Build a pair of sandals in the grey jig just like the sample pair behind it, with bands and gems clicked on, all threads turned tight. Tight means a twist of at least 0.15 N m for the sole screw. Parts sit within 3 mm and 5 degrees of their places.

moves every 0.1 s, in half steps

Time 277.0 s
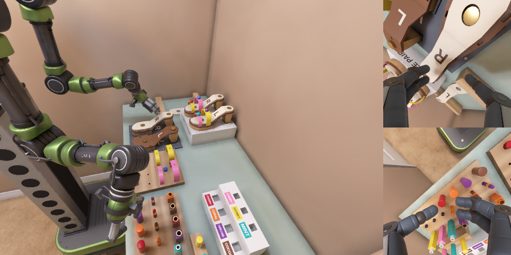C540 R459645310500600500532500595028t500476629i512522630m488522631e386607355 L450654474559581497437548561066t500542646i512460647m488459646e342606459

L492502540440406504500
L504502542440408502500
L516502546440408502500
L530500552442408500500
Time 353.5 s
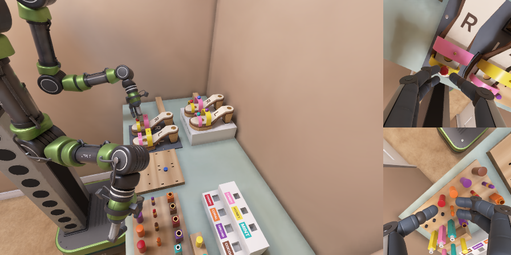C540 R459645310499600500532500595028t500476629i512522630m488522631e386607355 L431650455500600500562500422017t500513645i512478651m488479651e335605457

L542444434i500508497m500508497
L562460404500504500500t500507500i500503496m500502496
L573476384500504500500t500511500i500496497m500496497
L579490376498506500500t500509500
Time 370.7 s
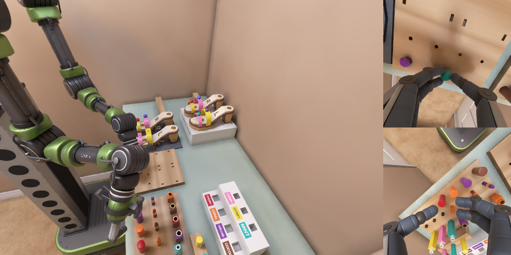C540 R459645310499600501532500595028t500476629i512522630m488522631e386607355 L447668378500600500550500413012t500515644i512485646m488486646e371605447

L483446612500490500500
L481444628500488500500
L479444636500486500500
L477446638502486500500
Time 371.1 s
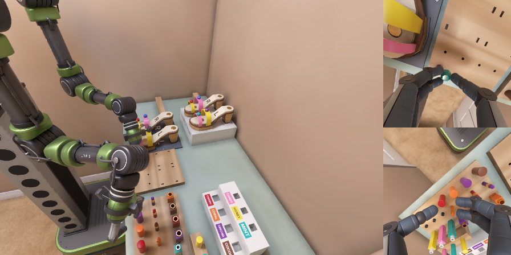C540 R459645310500600501532500595028t500476629i512522630m488522631e386607355 L444659396500600499555499417012t500515644i512485646m488486646e361607456

L477448638502486500500
L479454630502488500500
L481464616502490500500
L486482588502492500500
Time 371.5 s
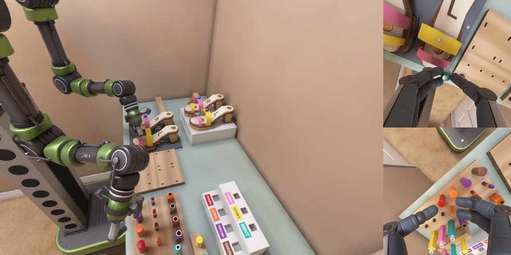C540 R459645310500600501532500595028t500476629i512522630m488522631e386607355 L441651418500600500561499421012t500515644i512485646m488486646e350607461

L490496560502494502500
L494504532
hold
hold
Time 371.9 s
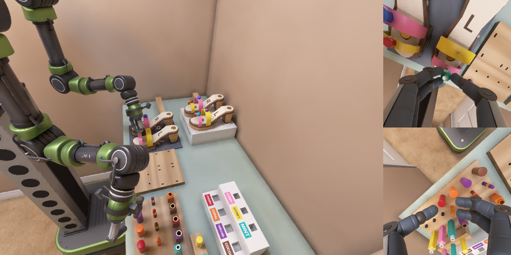C540 R459645310500600500532500595028t500476629i512522630m488522631e386607355 L440650425500600500563500422012t500515644i512485646m488486646e347607462

hold
L500502500
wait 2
L502514498502498502500
L504524496504496504500
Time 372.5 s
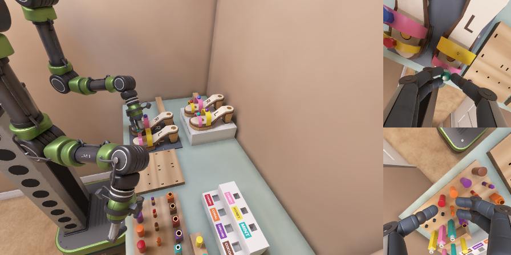C540 R459645310500600500532500595028t500476629i512522630m488522631e386607355 L440650425499600501563501422012t500515644i512485646m488486646e347607462

L504532496
L502534496502496502500
L500530498
L498524500
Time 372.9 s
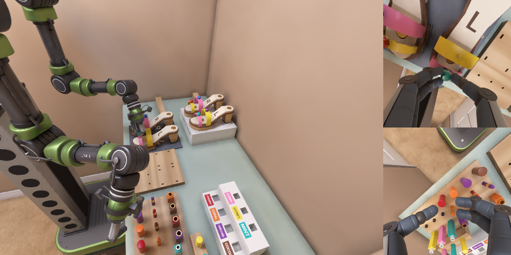C540 R459645310500600500532500595028t500476629i512522630m488522631e386607355 L441655425498600502565503424012t500515644i512485646m488486646e348607462

hold
L498510500
hold
hold
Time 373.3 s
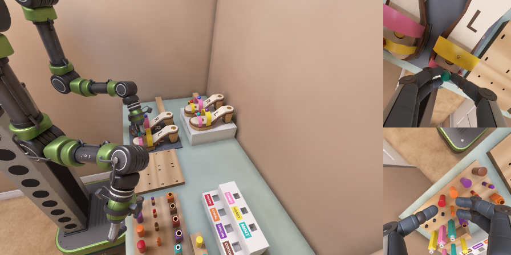C540 R459645310500600500532500595028t500476629i512522630m488522631e386607355 L441656425498600502565503424012t500515644i512485646m488486646e348607462

hold
L496500500
L496490500
L496480500
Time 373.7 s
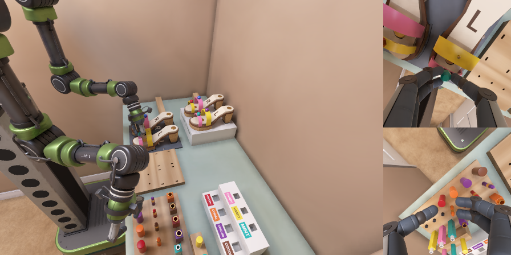C540 R459645310500600500532500595028t500476629i512522630m488522631e386607355 L440656425498600502565503424012t500515644i512485646m488486646e348607462

L498470502
L498470502
L500474502
hold
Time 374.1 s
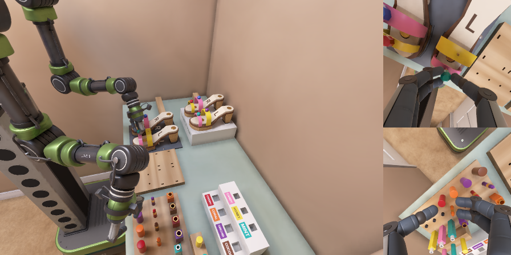C540 R459645310500600500532500595028t500476629i512522630m488522631e386607355 L440651425498600502565503424012t500515644i512485646m488486646e348607462

L500492500
hold
hold
hold
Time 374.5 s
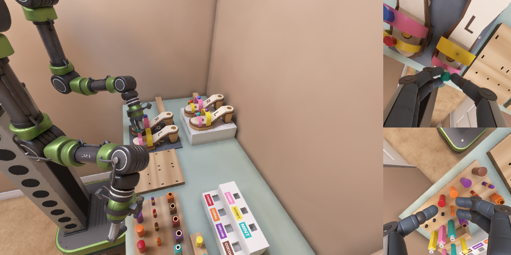C540 R459645310500600500532500595028t500476629i512522630m488522631e386607355 L440650425498600502565503424012t500515644i512485646m488486646e349607461

L496512500502500490500
L494522500502498482500
L494532500502498482500
L494534500
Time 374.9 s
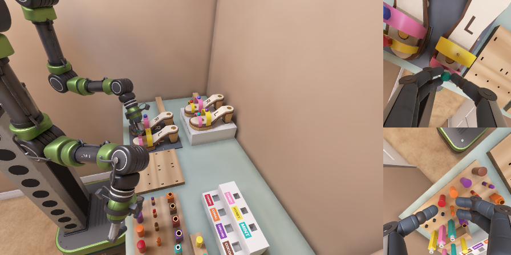C540 R459645310500600500532500595028t500476629i512522630m488522631e386607355 L440653425505600503565499424012t500515644i512485646m488486646e345606463

L498530500
L498526500
hold
hold
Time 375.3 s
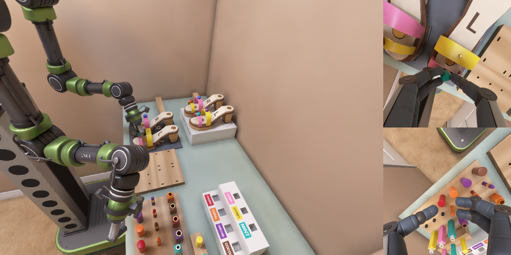C540 R459645310500600500532500595028t500476629i512522630m488522631e386607355 L440657425506600503566498425012t500515644i512485646m488486646e343606463

hold
hold
Lt500496499i500505499
Lt500499500i500502500m500501500
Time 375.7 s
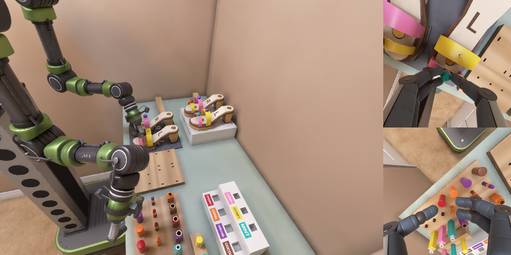C540 R459645310500600500532500595028t500476629i512522630m488522631e386607355 L440657425506600503566498425012t500515645i512485646m488486646e343606463

Lt500501500i500499500m500499500
Lt500502500i500498500m500498500
Lt500503500i500497500m500496500
Lt500503500i500497500
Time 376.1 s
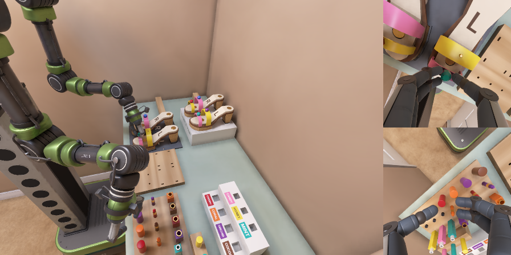C540 R459645310500600500532500595028t500476629i512522630m488522631e386607355 L440657425506600503566498425018t500518645i512483646m488483646e343606463

Lm500497500
L500502500t500502500i500498500m500497500
Lt500502500
L500492500498500502500
L500482500498500506500i500499500
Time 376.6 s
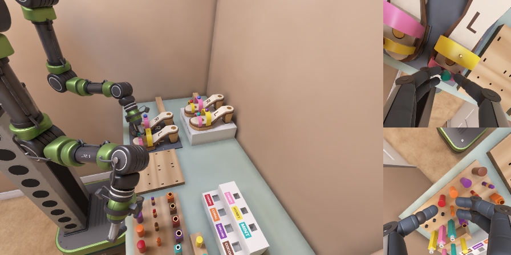C540 R459645310500600500532500595028t500476629i512522630m488522631e386607355 L440656425506600503566498425024t500521645i512480646m488480646e343606463

L500476502496500510500t500501501
L502478502496500512500
hold
hold
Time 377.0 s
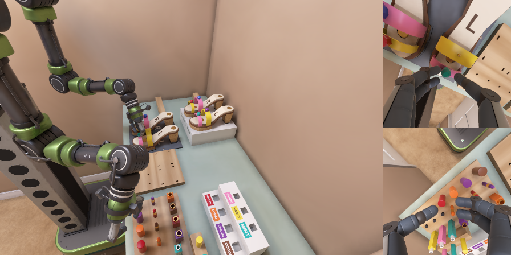C540 R459645310500600500532500595028t500476629i512522630m488522631e386607355 L440653425500600501566500425025t500522646i512480647m488480647e346606462

L500498500498500502500
L498500500t500495500i500504500m500504500
Lt500494500i500505500m500505500
Lt500494500i500505500m500505500
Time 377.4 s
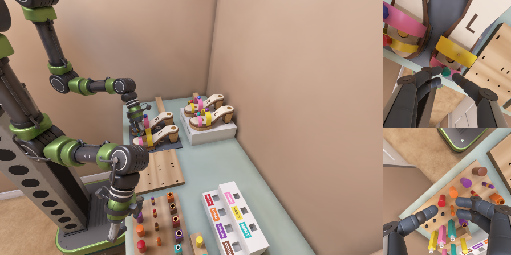C540 R459645310500600500532500595028t500476629i512522630m488522631e386607355 L440653425500600500566500425017t500517646i512483647m488483647e346607462

Lt500495500i500505500m500505500
Lt500498499i500501500m500501500
Lt500490496i500507498m500507498
L500504500t500499500i500503500m500503500
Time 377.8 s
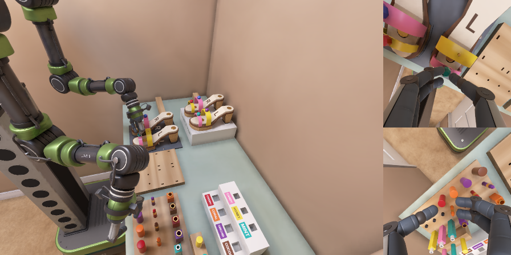C540 R459645310500600500532500595028t500476629i512522630m488522631e386607355 L440653425500600500566500425005t500510644i512488646m488488646e346607462

L500510500t500494498i500505498m500505498
L500516500t500487494i500510496m500510496
L498520500t500503501i500499501m500499501
L498522500
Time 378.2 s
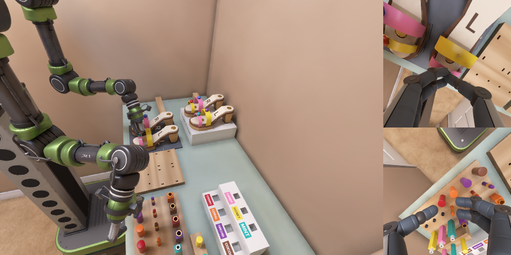C540 R459645310500600500532500595028t500476629i512522630m488522631e386607355 L440654425500600500566500425000t500507643i512493644m488494644e346606462

L496524500t500509504i500494503m500494503
L496526502i500493503m500493503
Lt500501501i500492504m500492504
L496526502m500491505
Li500491505m500490505
Li500490506m500489506
Li500489506m500488506
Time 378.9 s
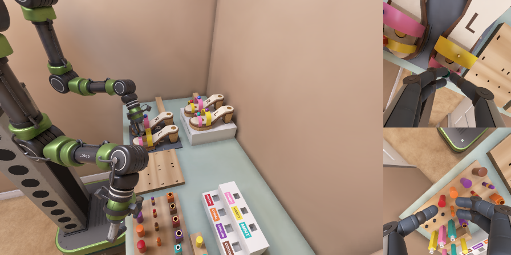C540 R459645310500600501532500595028t500476629i512522630m488522631e385607355 L440654424501600500566499425003t500513646i512493644m488493644e346606462

L496526502i500488506m500487506
L496520502i500487506m500487506
L496506502m500486507
L496490502i500486507m500486507
L494478500m500486506
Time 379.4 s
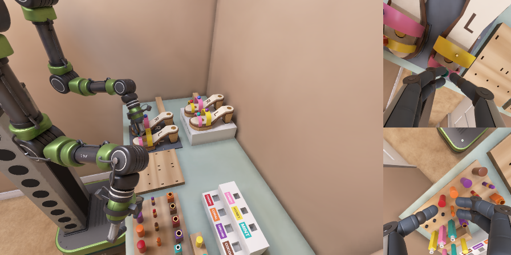C540 R459645310500600501532500595028t500476629i512522630m488522631e386607355 L441654424500600500566500425010t500513646i512486649m488486649e347607462

L496468482i500495501m500493502
L496468456500502500500i500506497m500506497
L498480424t500506500i500503496m500503496
L499492398500504500500t500510500i500496497m500497497
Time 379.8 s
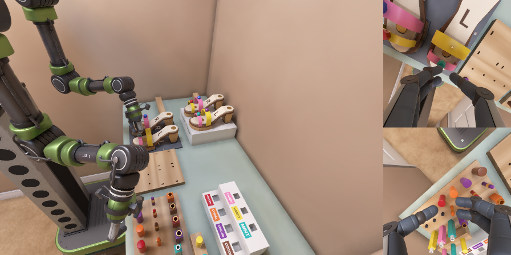C540 R459645310500600500532500595028t500476629i512522630m488522631e386607355 L440649419500600500565500424013t500514646i512484648m488484648e349607462

L499510386500504500500m500494498
L497532386500506500500
L495556404i500498500
L496576432
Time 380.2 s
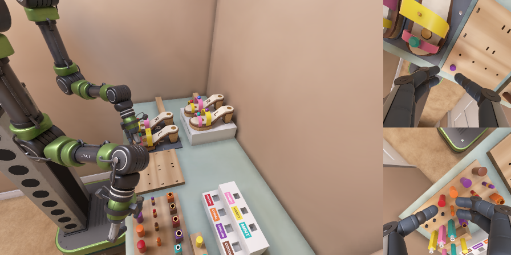C540 R459645310500600500532500595028t500476629i512522630m488522631e386607355 L440652401499600501563501422028t500523646i512478647m488478646e356607459

L498578460
L498566482
L498544494
L498526498
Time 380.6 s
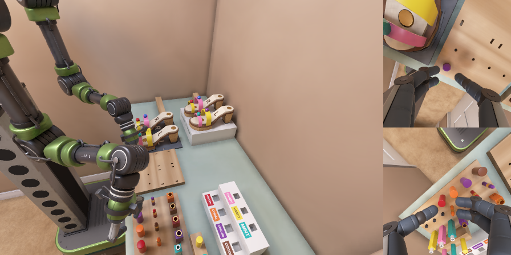C540 R459645310500600500532500595028t500476629i512522630m488522631e386607355 L440663396499600501563501422028t500523646i512478647m488478646e358607458

L498512500
hold
hold
L500512502
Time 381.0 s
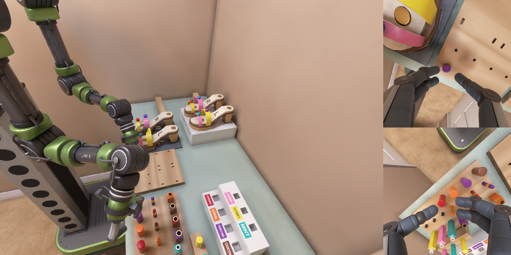C540 R459645310500600500532500595028t500476629i512522630m488522631e386607355 L440664396500600501563501422028t500523646i512478647m488478646e358607458

L500524502498500498500
L500538502
L500546502
L500542502
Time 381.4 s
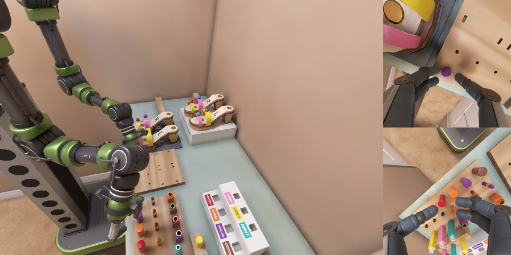C540 R459645310500600500532500595028t500476629i512522630m488522631e386607355 L440670396500600500563500422028t500523646i512478647m488478646e357607458

L500534502
hold
L500510500
Lt500501500
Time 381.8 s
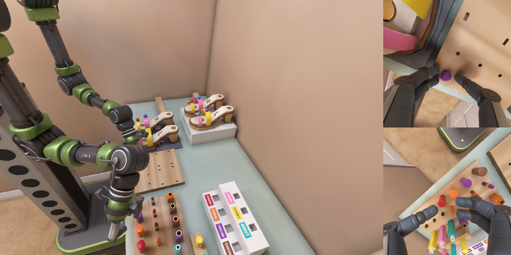C540 R459645310500600500532500595028t500476629i512522630m488522631e386607355 L440672396500600500563499422027t500522646i512478647m488478646e358607458

Lt500495500i500505500m500504500
Li500511500m500511500
Lt500494500
Lt500494500i500506500m500505500
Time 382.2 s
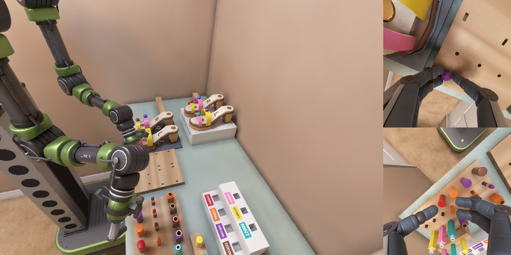C540 R459645310500600500532500595028t500476629i512522630m488522631e386607355 L440672396501600499563499422015t500518646i512486647m488486647e358607458

Lt500497500i500504500m500503500
Lt500496498i500502499m500502499
Lt500493497i500505498m500505498
Lt500491496i500507497m500507497
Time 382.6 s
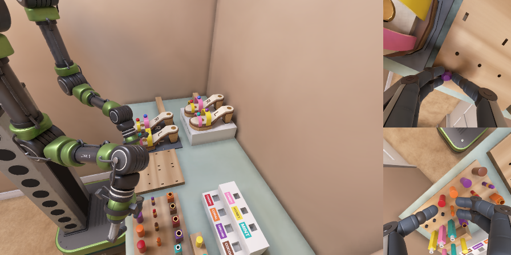C540 R459645310500600500532500595028t500476629i512522630m488522631e386607355 L440672396501600500563499422013t500516645i512487647m488487646e358607458

hold
hold
L498488502
L498468502
L498436504
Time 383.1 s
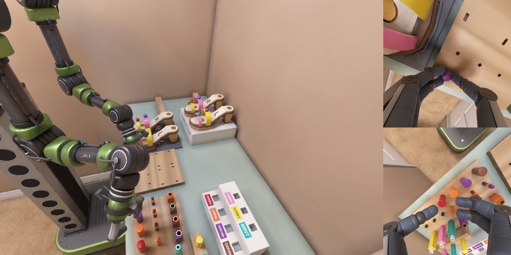C540 R459645310500600500532500595028t500476629i512522630m488522631e386607355 L440671397500600500563500422012t500516645i512487646m488487646e357607458

L500410508
L504390520
L510382534
L518390558
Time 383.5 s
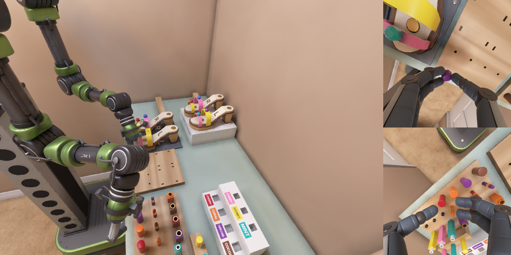C540 R459645310500600500532500595028t500476629i512522630m488522631e386607355 L441655399501600499563499422012t500516645i512487646m488487646e357607459

L526408580
L535440604
L539470616500502500500
L539494616
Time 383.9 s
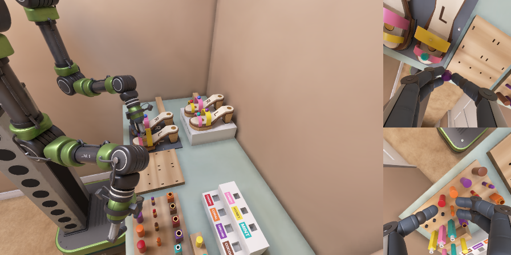C540 R459645310500600501532500595028t500476629i512522630m488522631e386607355 L446643413500600499563499422012t500516645i512487646m488487646e357607459

L533508604
L524516576
L514520548
L506516524
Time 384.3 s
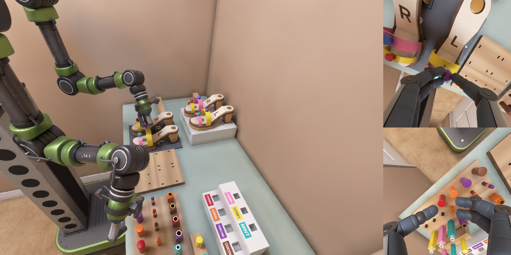C540 R459645310500600500532500595028t500476629i512522630m488522631e386607355 L451644427500600499562499422012t500516645i512487646m488487646e357607459

hold
hold
hold
L500514500504506502500
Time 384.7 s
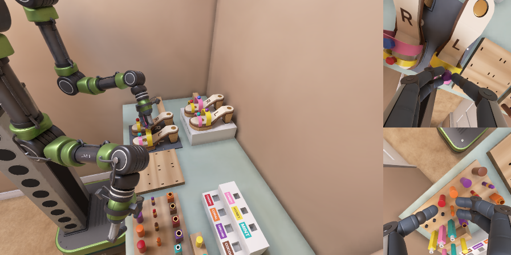C540 R459645310500600500532500595028t500476629i512522630m488522631e386607355 L451645429500600499562499422012t500516645i512487646m488487646e357607459

L498524498506508504500
L498532498506508504500
L498532500
L500528500
